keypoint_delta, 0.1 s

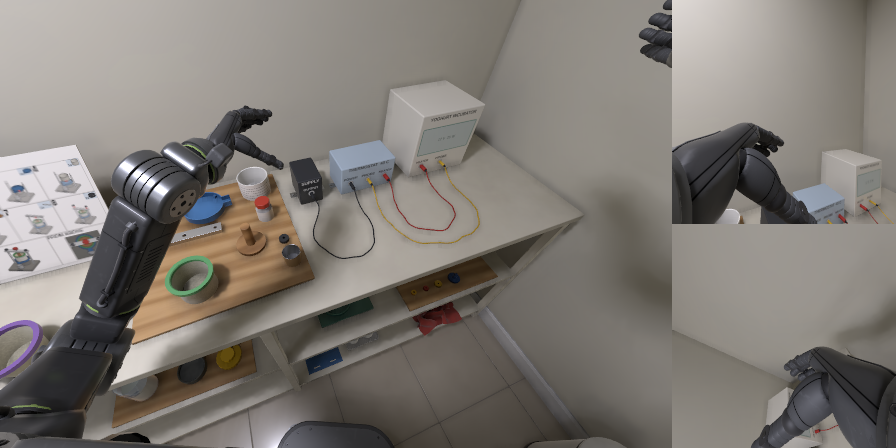R 335 50 370, -24 0 97, 92 33 23, 81, tips 13 -10 103, 18 89 104, 3 90 105, -11 90 102, -24 88 86. L -112 249 414, 69 52 51, 27 47 -84, 81, tips 13 10 103, 18 -89 104, 3 -90 105, -11 -90 102, -24 -88 86. Base. Camera 1494, 0 75 66, 100 0 0

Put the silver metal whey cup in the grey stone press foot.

R500500500500499499500499499 L566555519366583468478580465t500500500i500500500m500500500 B500500500
